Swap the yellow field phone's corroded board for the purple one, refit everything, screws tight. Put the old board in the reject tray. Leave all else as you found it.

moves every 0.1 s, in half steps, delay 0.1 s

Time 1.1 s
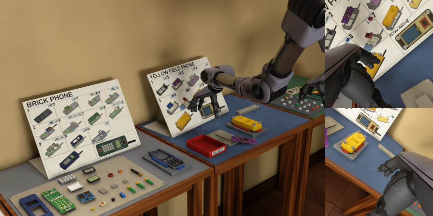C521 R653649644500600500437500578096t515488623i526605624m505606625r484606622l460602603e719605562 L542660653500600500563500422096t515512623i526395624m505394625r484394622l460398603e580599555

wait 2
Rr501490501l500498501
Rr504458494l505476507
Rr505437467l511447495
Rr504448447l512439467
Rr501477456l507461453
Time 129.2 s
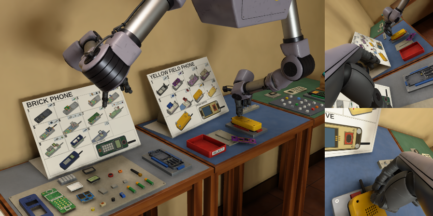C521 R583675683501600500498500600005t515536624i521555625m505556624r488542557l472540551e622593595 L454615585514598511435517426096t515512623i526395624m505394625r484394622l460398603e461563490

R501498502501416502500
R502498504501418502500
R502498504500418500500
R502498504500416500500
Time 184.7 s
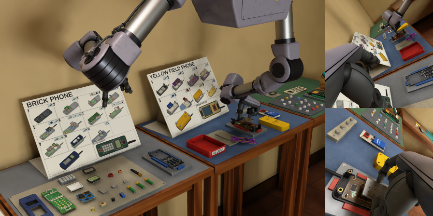C521 R590676668500600500587500550016t515524609i523567610m505544565r488541558l473538553e604595590 L454615585514598511435517426096t515512623i526395624m505394625r484394622l460398603e461563490

hold
hold
R511500521
R525498544
R537498562
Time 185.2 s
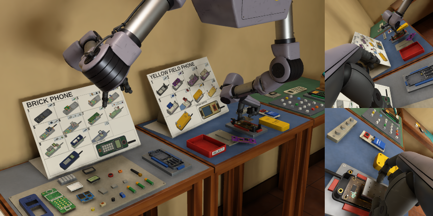C521 R590677669500600500587500550016t515524609i523567610m505544565r488542557l472539552e605596591 L454615585513599511435517426096t515512623i526395624m505394625r484394622l460398603e461563490

R544500566
R546498572501500502500
R544500573
R538518564
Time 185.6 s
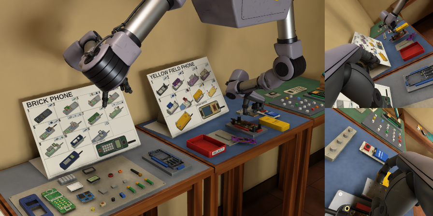C521 R599676684499600500587501550016t515524609i523567610m505544565r488542557l472539552e612596603 L454615585514598511435517426096t515512623i526395624m505394625r484394622l460398603e461563489

R530540550
R515548524
R505544507
R499530498503500501500
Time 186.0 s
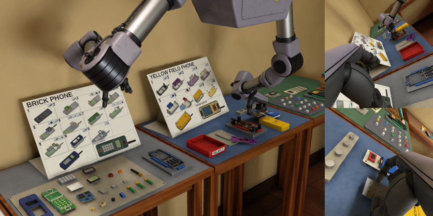C521 R606685695499600500587501550016t515524609i523567610m505544565r488542557l472539552e611596616 L454615585514599511435517426096t515512623i526395624m505394625r484394622l460398603e461563489

R499518498
hold
R500502500
hold
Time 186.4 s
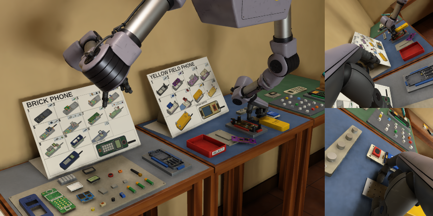C521 R606688694498600501587501550016t515524609i523567610m505544565r488542557l472539552e609596616 L454615585514599511435517426096t515512623i526395624m505394625r484394622l460398603e461563490

hold
Rt501502499i500496498
Rt500501500i500499500
Rt500499500i500501500
hold
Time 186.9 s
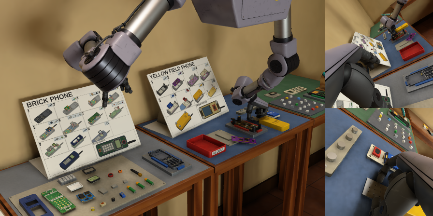C521 R606688694498600501587501550017t515524609i523567610m505544565r488542557l472539552e609597616 L454615585514598511435517426096t515512623i526395624m505394625r484394622l460398603e461563490

Rt500498500i500502500
Rt500496500i500505500m500499504r500499504l500499503
Rt500494500i501507500m500500506r500499505l500499505
Rt500497500m500500506r500498506l500499505
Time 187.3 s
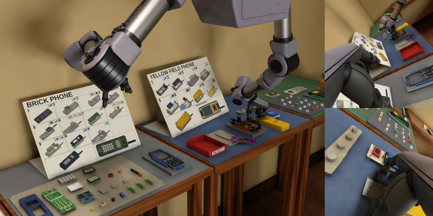C521 R606688694498600501587501550023t515520609i523571610m505543568r489541560l473538555e609597616 L454615585514599511435517426096t515512623i526395624m505394625r484394622l460398603e461563490

Rm500500505r500499505l500499504
Rm500500504
R500496500r500500502l500500502
R500476500
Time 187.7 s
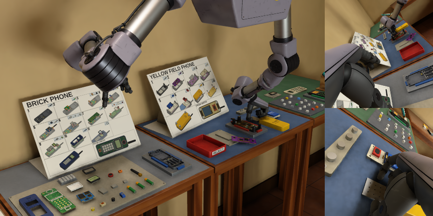C521 R606688694498600501587501550026t515518609i523575610m505543573r489540565l473537558e609597616 L454615585514599511435517426096t515512623i526395624m505394625r484394622l460398603e461563490

R499452498l500500501
R487438486
R471436469
R452462449497498499500
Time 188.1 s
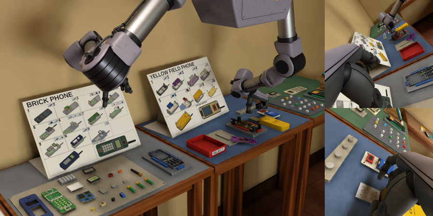C521 R603676691498600501587501550026t515519609i523575610m505544574r489540566l473538560e614596609 L454615585514598511435517426096t515512623i526395624m505394625r484394622l460398603e461563490

R438488435
R430500428499496498500
R436502432499496498500
R454510452
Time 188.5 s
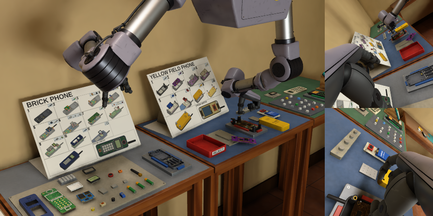C521 R589674676500600500585500552026t515519609i523575610m505544574r489540566l473538560e605596596 L454615585514599511435517426096t515512623i526395624m505394625r484394622l460398603e461563490

R470518471
R488512488
hold
hold
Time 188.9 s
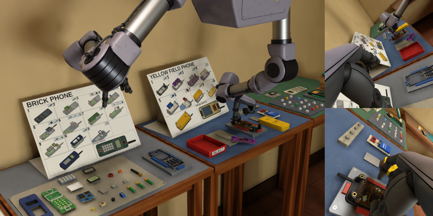C521 R586676673500600500585500552026t515519609i523575610m505544574r489540566l473538560e601596594 L454615585514599511435517426096t515512623i526395624m505394625r484394622l460398603e461563490

hold
R500512500t500499500i500501500
R500522500t500497500i500503500
R500524500
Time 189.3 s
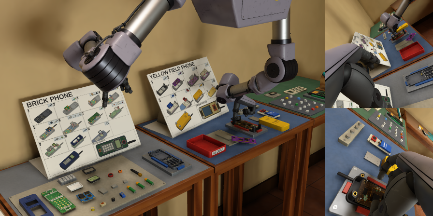C521 R586679673500600500585500552027t515518609i524576610m505544574r489540566l473538560e601597595 L454615585514599511435517426096t515512623i526395624m505394625r484394622l460398603e461563490

R500522500499500498500
R500520500
R500514500
R502508499
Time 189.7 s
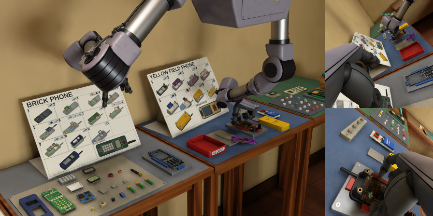C521 R586683673501600500585500552030t515516609i524577610m505544574r489540566l473538560e600597597 L454615585514599511435517426096t515512623i526395624m505394625r484394622l460398603e461563490

hold
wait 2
R500502500
R500506500
R498506501
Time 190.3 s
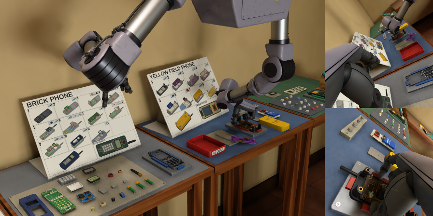C521 R586684673501600500585500552030t515516609i524577610m505544574r489540566l473538560e599597597 L454615585514599511435517426096t515512623i526395624m505394625r484394622l460398603e461563490

R498506501
R500506500
R500500500
hold
hold
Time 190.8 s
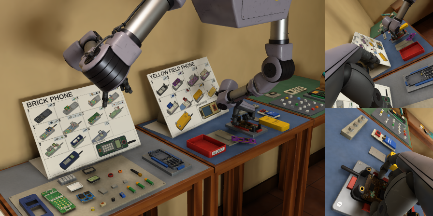C521 R586684673501600500585500552030t515516608i524577610m505544574r489540566l473538560e599597597 L454615585514598511435517426096t515512623i526395624m505394625r484394622l460398603e461563490

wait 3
R499500498t501502500i500498500
Rt500504500i499495500
R502502499t500504500
Rt500505500i500499500
Rt501503499i500498499
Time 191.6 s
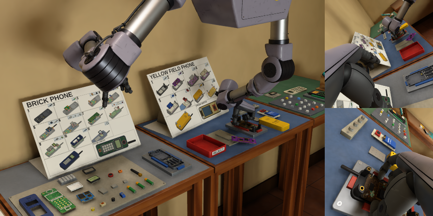C521 R586684673501600500585500552027t515517609i523575610m505544574r489540566l473538560e599597597 L454615585514599511435517426096t515512623i526395624m505394625r484394622l460398603e461563490

R499502498t501506499i500496499m500500497r500501498l500500498
Rt501505499r500500497
Rm500500497l500500497
Rm500500497r500500497
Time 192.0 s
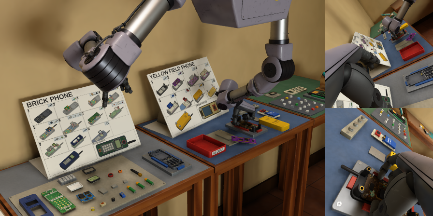C521 R586684673501600500585500552026t515518609i523575609m505544572r489540564l473538558e599597597 L454615585514599511435517426096t515512623i526395624m505394625r484394622l460398603e461563490

hold
Rm500500497r500500497l500500498
hold
Rm500500497r500501497l500500498
hold
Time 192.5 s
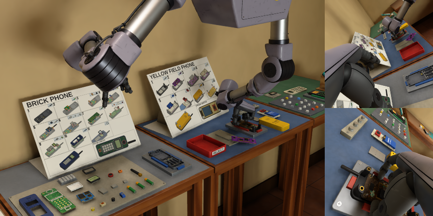C521 R586684673501600500585500552026t515518609i523575609m505544567r489540559l473538555e599597597 L454615585514598511435517426096t515512623i526395624m505394625r484394622l460398603e461563490

Rm500501498l500501498
R500498500
R500494500
R500488500
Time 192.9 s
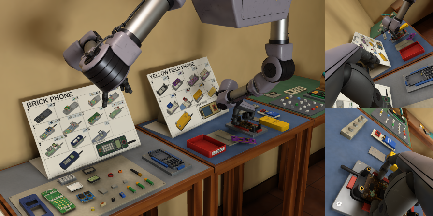C521 R586684673501600500585500552027t515518609i523575610m505545565r488541558l473538553e599597597 L454615585514599511435517426096t515512623i526395624m505394625r484394622l460398603e461563490

R500484500m500500499r500501499l500501499
R500482500
R500474500
R500470500
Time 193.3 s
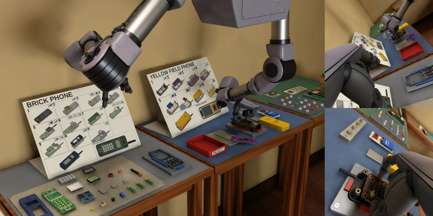C521 R586679673500600500585500552027t515518609i523575610m505545564r488542557l472539552e600597595 L454615585514598511435517426096t515512623i526395624m505394625r484394622l460398603e461563490

R500482500
R500494500
hold
hold
B500501500
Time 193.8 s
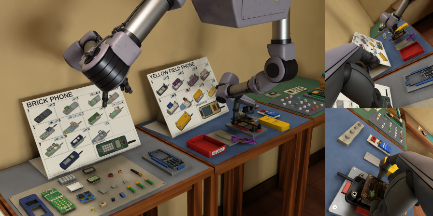C521 R586677672501600500585500552027t515518609i523575610m505545564r488542557l472539552e601596594 L454615585514599511435517426096t515512623i526395624m505394625r484394622l460398603e461563490

B500508500
B500519500
B500532500
B500544500
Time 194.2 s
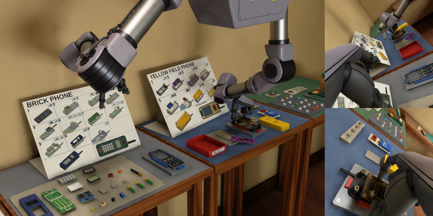C521 R580677668501600500585500552027t515518609i523575610m505545564r488542557l472539552e595596589 L448615580514598511435517426096t515512623i526395624m505394625r484394622l460398603e455563485

B500553500
B500558500
B500562500
B500563500
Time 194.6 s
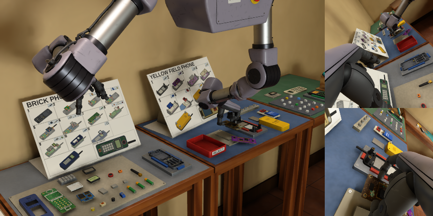C521 R563677655501600500585500552027t515518609i523575610m505545564r488542557l472539552e581596578 L432615567514598511435517426096t515512623i526395624m505394625r484394622l460398603e441563474

B500561500
B500555500
B500546500
B500538500
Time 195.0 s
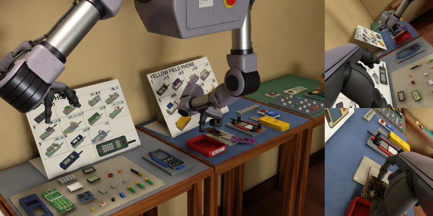C521 R541677637501600500585500552027t515518609i523575610m505545564r488542557l472539552e557596558 L410615549514598511435517426096t515512623i526395624m505394625r484394622l460398603e416563454

B500526500
B500512500
hold
hold
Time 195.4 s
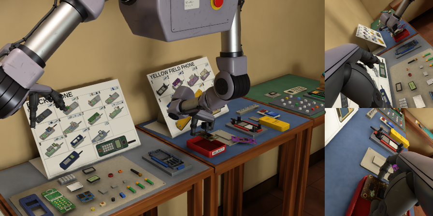C521 R535677632501600500585500552027t515518609i523575610m505545564r488542557l472539552e551596554 L404615544514598511435517426096t515512623i526395624m505394625r484394622l460398603e411563449

hold
hold
hold
R499498498503500501500
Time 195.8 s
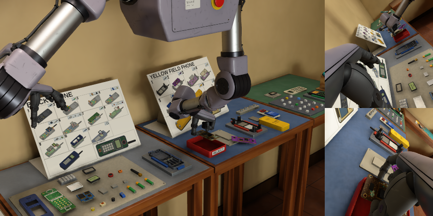C521 R536677633501600500585500552027t515518609i523575610m505545564r488542557l472539552e551596554 L404615545514598511435517426096t515512623i526395624m505394625r484394622l460398603e411563450

R500492485512500508500
R499484472520500517500
R500486463526500521500
R499490468526500521500
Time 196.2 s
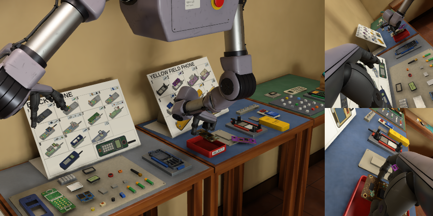C521 R535674628490599513585501552027t515518609i523575610m505545564r488542557l472539552e555594544 L404615545514598511435517426096t515512623i526395624m505394625r484394622l460398603e411563450

R500496478517500514500
R499498494
hold
hold
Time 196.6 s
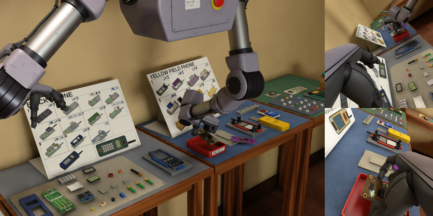C521 R535673626484597521585503553027t515518609i523575610m505545564r488542557l472539552e558592539 L404615545514598511435517426096t515512623i526395624m505394625r484394622l460398603e411563450

R502516499
R502532499498502501500
R500538500
R500534500
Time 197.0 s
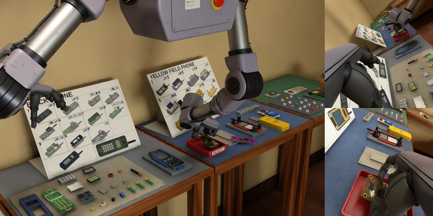C521 R535678626484597520585503552027t515518609i523575610m505545564r488542557l472539552e557592541 L404615545514599511435517426096t515512623i526395624m505394625r484394622l460398603e411563450

R500524500
R500514500
R500508500
hold
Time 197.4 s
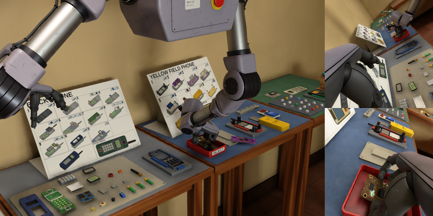C521 R535683626484597520585503552027t515518609i523575610m505545564r488542557l472539552e556593544 L404615545514599511435517426096t515512623i526395624m505394625r484394622l460398603e411563450

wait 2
Rt501502499i500497499
Rt500501500i500499500
Rt500499500i500501500
hold
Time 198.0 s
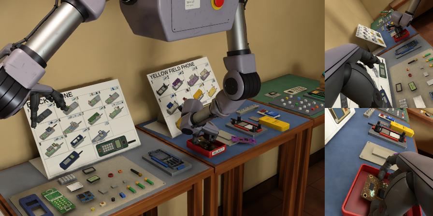C521 R535683626484597520585503552027t515518609i523575610m505545564r488542557l472539552e556593544 L404615545514599511435517426096t515512623i526395624m505394625r484394622l460398603e411563450

Rt500498500i500502500
Rt500497500i500502500m500499504r500499503l500499503
Rm500500506r500499505l500499505
Rm500500506r500498506l500498505
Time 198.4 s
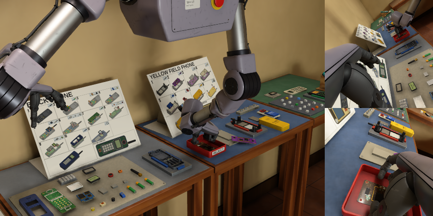C521 R535683626484597520585503552030t515516609i524577610m505544566r488542559l473539553e556593544 L404615545514599511435517426096t515512623i526395624m505394625r484394622l460398603e411563450

R500490500m500500506r500499505l500499504
R500470500r500499504
R502460499l500500502
R500460500m500500501
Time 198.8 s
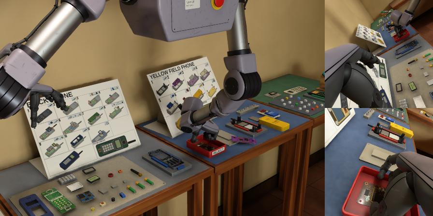C521 R535680626484597520585504552031t515515609i524578610m505544573r489540564l473537558e557593542 L404615545514598511435517426096t515512623i526395624m505394625r484394622l460398603e411563450

R500470500m500500501r500500501
hold
hold
hold
